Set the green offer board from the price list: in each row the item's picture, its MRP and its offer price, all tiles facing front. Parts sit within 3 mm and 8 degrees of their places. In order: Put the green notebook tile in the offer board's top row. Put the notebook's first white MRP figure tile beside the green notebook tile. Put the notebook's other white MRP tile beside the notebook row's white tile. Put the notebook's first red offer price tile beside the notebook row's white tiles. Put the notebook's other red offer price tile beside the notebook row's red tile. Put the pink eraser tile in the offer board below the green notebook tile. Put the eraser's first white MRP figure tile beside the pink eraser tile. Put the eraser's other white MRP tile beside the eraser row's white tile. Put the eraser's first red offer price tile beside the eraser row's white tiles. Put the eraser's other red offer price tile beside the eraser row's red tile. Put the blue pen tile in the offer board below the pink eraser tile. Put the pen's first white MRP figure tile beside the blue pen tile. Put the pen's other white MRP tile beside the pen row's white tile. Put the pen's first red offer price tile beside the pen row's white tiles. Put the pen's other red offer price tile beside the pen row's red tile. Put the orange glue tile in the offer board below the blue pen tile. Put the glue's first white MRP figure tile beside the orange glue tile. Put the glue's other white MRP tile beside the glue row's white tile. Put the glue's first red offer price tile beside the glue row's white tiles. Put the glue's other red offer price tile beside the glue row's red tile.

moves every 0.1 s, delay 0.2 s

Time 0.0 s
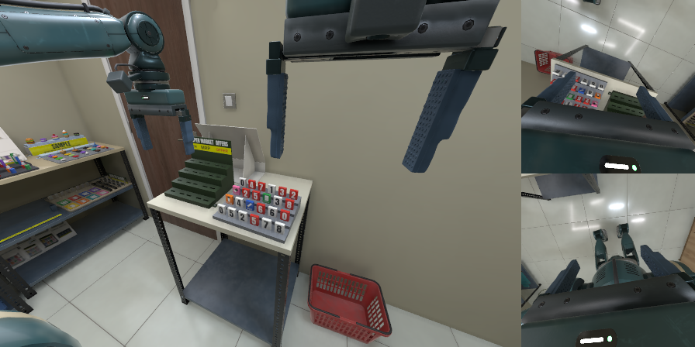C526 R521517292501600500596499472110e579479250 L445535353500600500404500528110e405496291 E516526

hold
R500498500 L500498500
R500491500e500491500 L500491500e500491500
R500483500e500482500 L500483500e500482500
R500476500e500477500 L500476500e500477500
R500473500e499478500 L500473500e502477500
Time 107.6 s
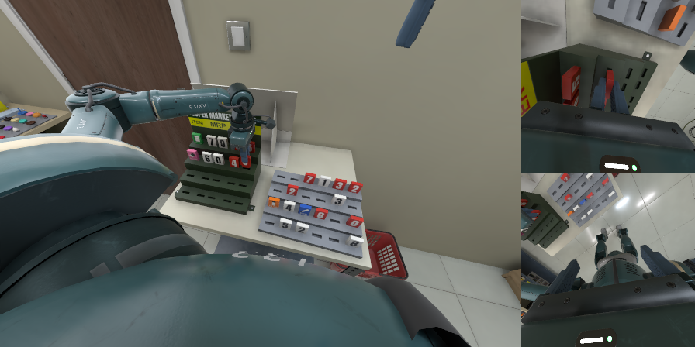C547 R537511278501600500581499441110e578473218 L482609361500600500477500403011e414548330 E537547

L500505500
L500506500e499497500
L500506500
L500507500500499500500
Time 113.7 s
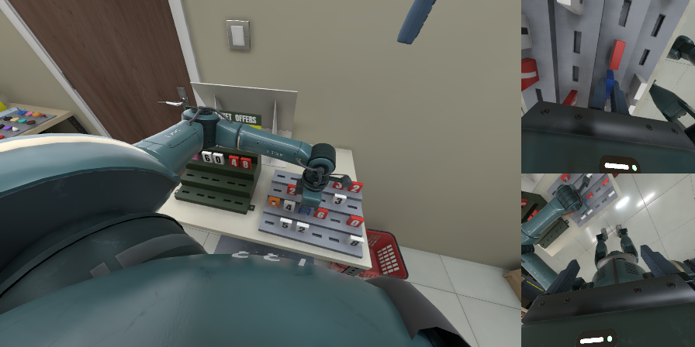C547 R537510278501600500581499441110e578473218 L533627323500600500473500404011e460561339 E537547

L490466504
L483473506
L473484510
L464494513
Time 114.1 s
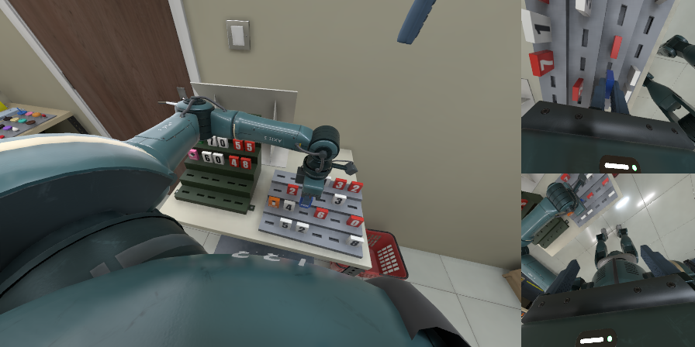C547 R537510278501600500581499441110e578473218 L530614324500600500473500404011e455555341 E537547

L457499516
L452501517500499500500
L449502518
L449502518500499501500e449488485
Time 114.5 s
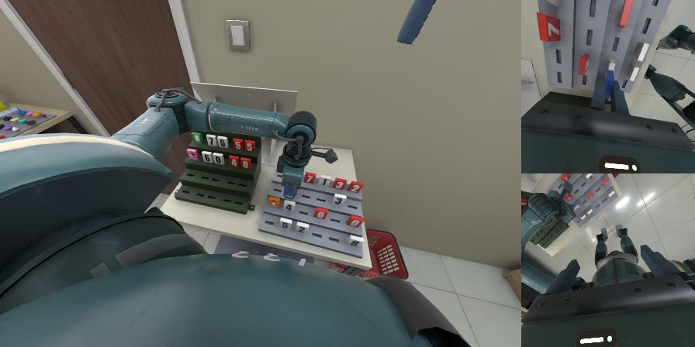C547 R537510278501600500581499441110e578473218 L514611330501600500474500404011e436553339 E537547

L449501518
L449501519
L449502519
L449501519500499500500
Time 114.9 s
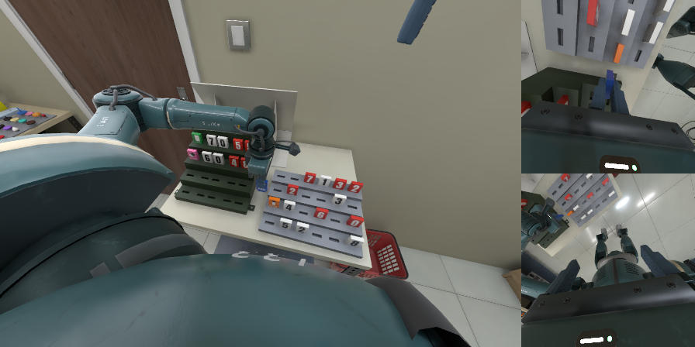C547 R537510278501600500581499441110e578473218 L492612337500600500475500403011e415548331 E537547

L449501518
L449501518
L449501518
L450501518500499501500
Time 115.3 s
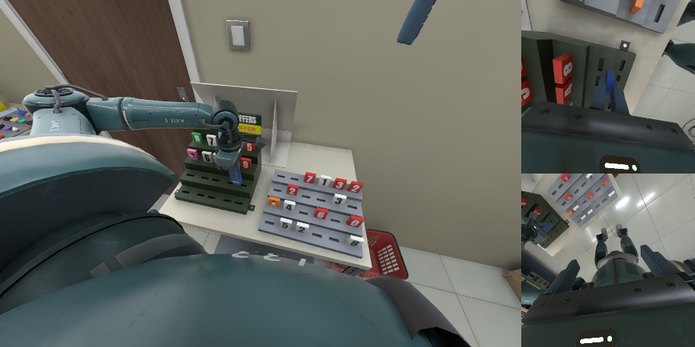C547 R537510278501600500581499441110e578473218 L470613345501600499476500403011e398544318 E537547

L449502519
L450501519
L452501517
L455502516
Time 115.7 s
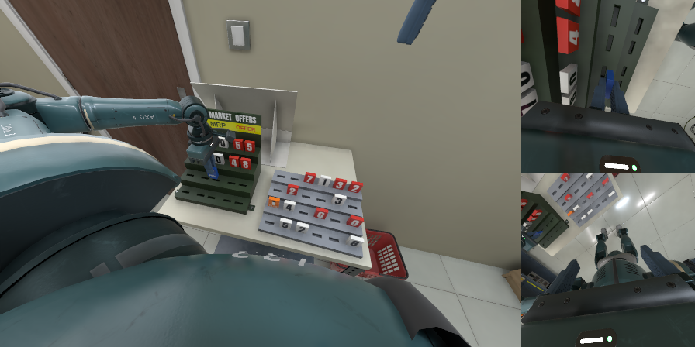C547 R537510278501600500581499441110e578473218 L448613352500600499477499403011e389539307 E537547

L463504513
L473507510
L485509506
L494509502501499500500
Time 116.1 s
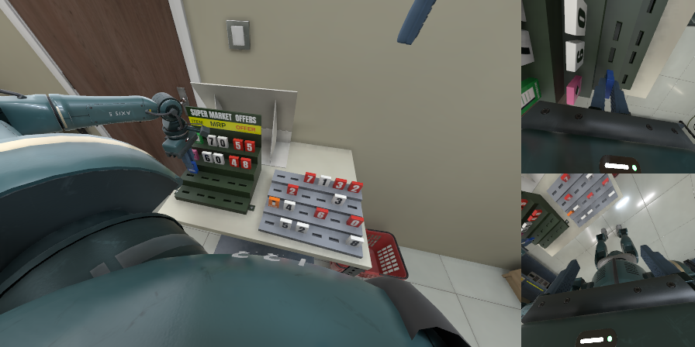C547 R537510278501600500581499441110e578473218 L431614358500600499477499403011e386537302 E537547

L499506500
hold
hold
hold
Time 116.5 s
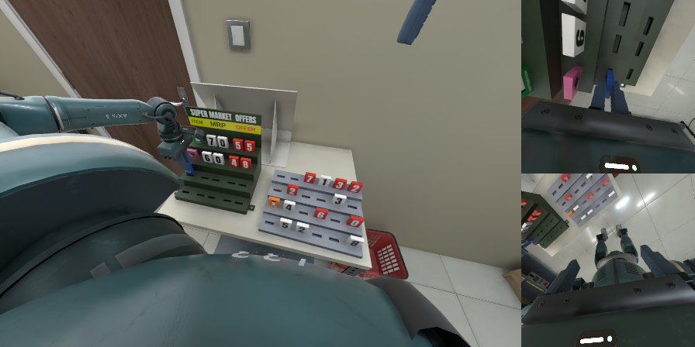C547 R537510278501600500581499441110e578473218 L428617359500600500477500403011e386536302 E537547

hold
L500501500
L499503499499500500500
L499504499
L500505499
L500506500
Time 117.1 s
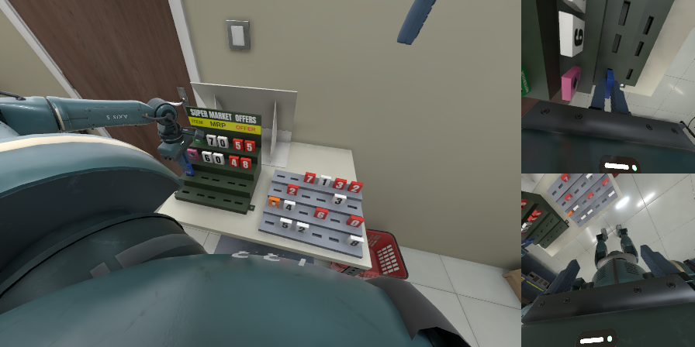C547 R537510278501600500581499441110e578473218 L427618359500600499477499403011e387537302 E537547

L500506500
L500506500
L500506501
L500505501
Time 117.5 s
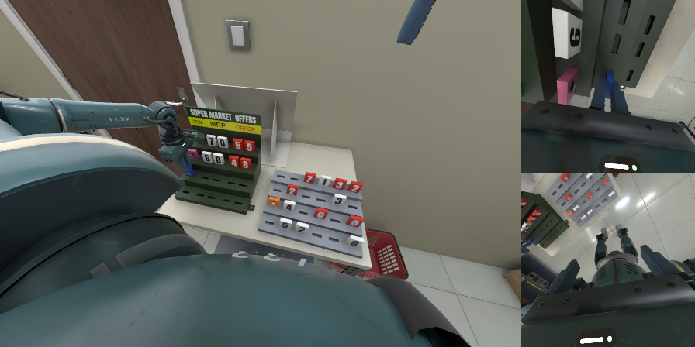C547 R537510278501600500581499441110e577473218 L427621359500600499477499403011e387537303 E537547

hold
L500502500
hold
hold
L500500500
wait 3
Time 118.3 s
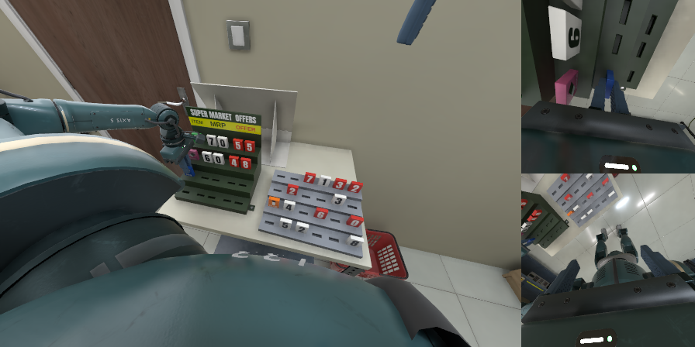C547 R537510279501600500581499441110e578473218 L428622359500600499477499403011e387537303 E537547

L500500500500500500513
hold
hold
hold
L500499500
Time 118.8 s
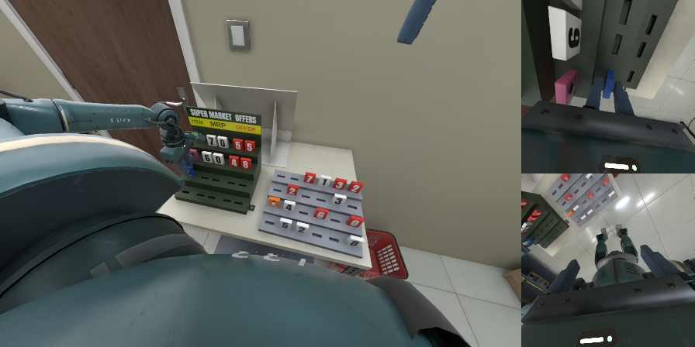C547 R537510278501600500581499441110e578473218 L428622359500600499477499403024e387537303 E537547

L500495500
L502489500
L507483498
L515482494500501499503
L527487489
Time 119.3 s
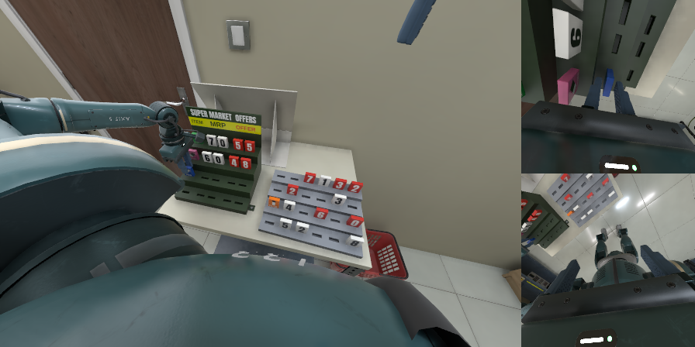C547 R537510278501600500581499441110e578473218 L428619359500600499478499403024e387536302 E537547

L539493486500500500500
L546498483
L549501482
L550501482500501500500
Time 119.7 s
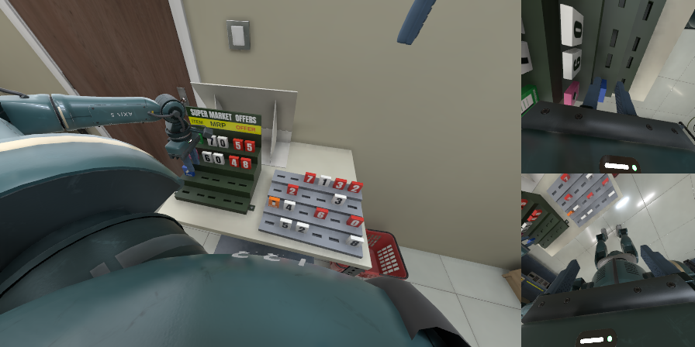C547 R537510278501600500581499441110e578473218 L441614354501600500477500403027e389538306 E537547

L550501482
L550501481
L550502481500501500500
L550502482
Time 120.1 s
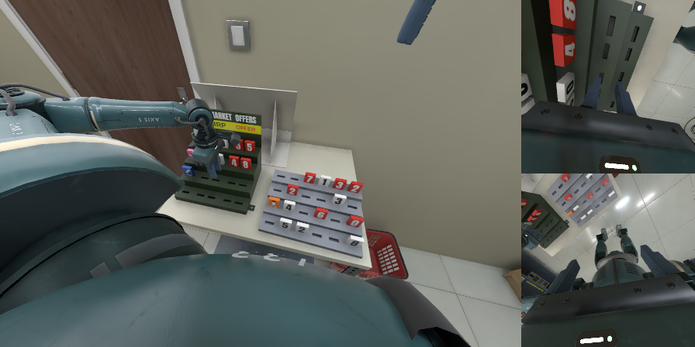C547 R537510278501600500581499441110e578473218 L463614347500600500476500403027e397544317 E537547

L550502482e536515528
L550501482e540512527
L550501482500501500500
L550501481
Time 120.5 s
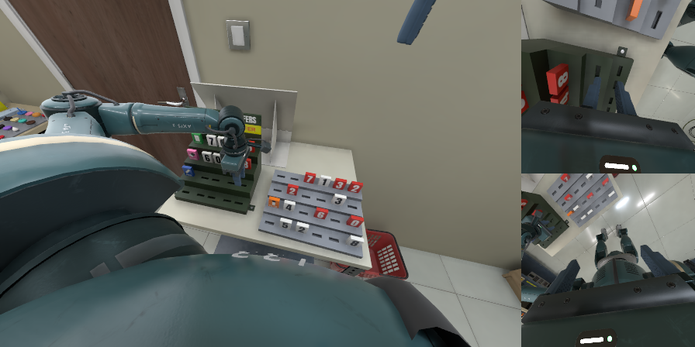C547 R537510278501600500581499441110e578473218 L484615339500600500475500403027e413551329 E537547

L549501482
L548502482500501499500
L544504484
L536506487
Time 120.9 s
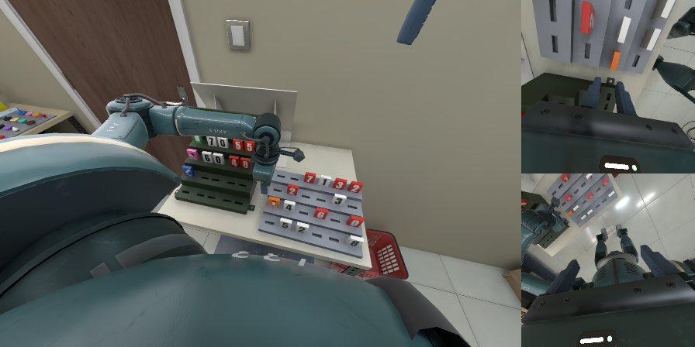C547 R537510278501600500581499441110e577473218 L505615332500600500474500403027e433557338 E537547

L526507490
L514508494
L506508498
hold
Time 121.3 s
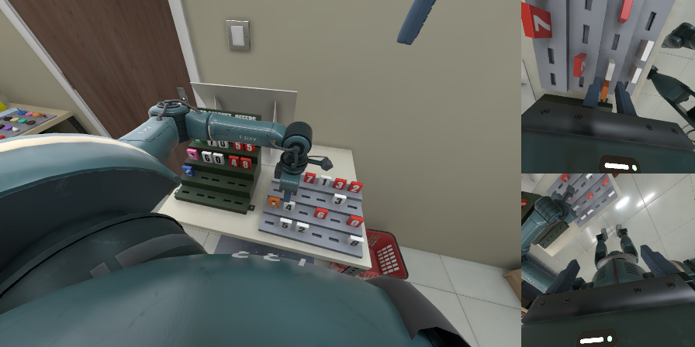C547 R537510278501600500581499441110e577473218 L519618327500600500473500404027e445560339 E537547

L500501500
hold
hold
L500500500
hold
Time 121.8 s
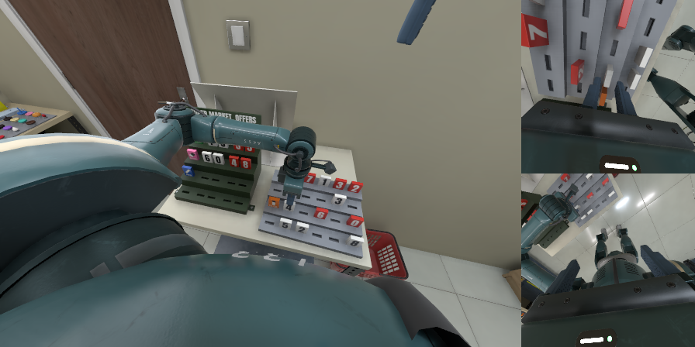C547 R537510278501600500581499441110e578473218 L520619327500600500473500404027e446561339 E537547

hold
L500508500499500501500
L500516500
L500520499
L501518499
L500513500
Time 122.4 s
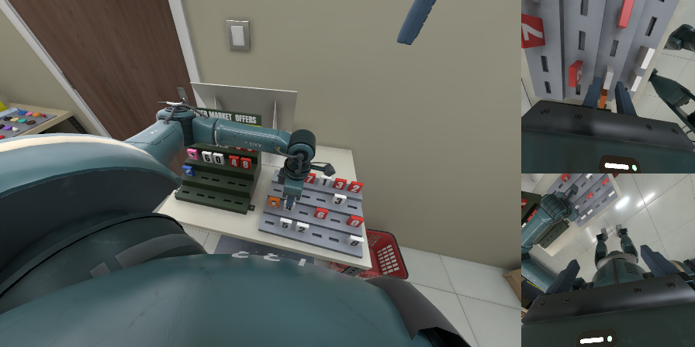C547 R537510278501600500581499441110e578473218 L520624327499600499473499404027e446563339 E537547

L500508500e500500500
hold
hold
L500500500
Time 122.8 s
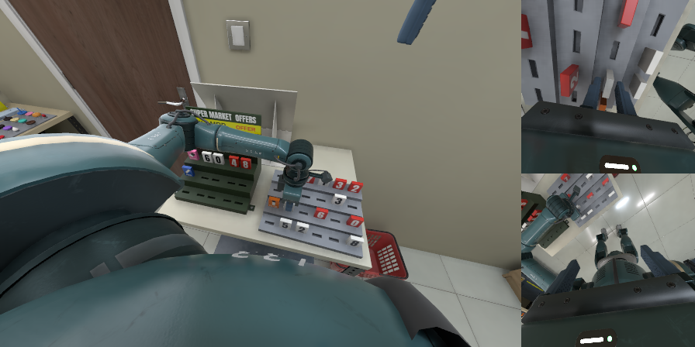C547 R537510278501600500581499441110e578473218 L520629326499600500473499404027e447564338 E537547

L500500500500500500473
hold
hold
hold
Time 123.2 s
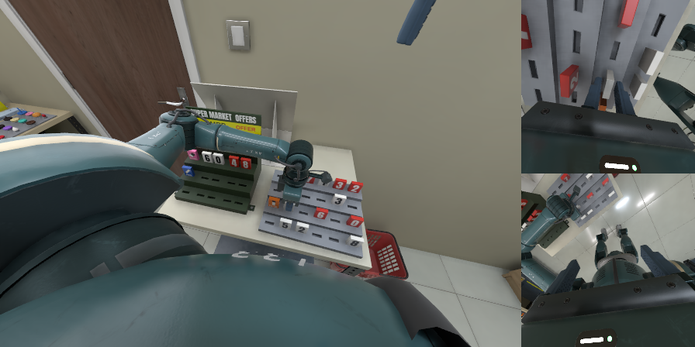C547 R537511278501600500581499441110e578473218 L520629326500600500473499404015e447564338 E537547

hold
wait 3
L500494500
L499486500
L498473501
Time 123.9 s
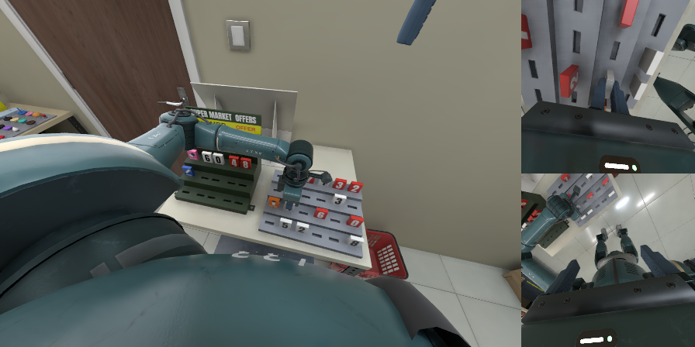C547 R537511278501600500581499441110e578473218 L520628326500600499473499404011e447564338 E537547

L495464502
L488466505
L481474508
L470486512
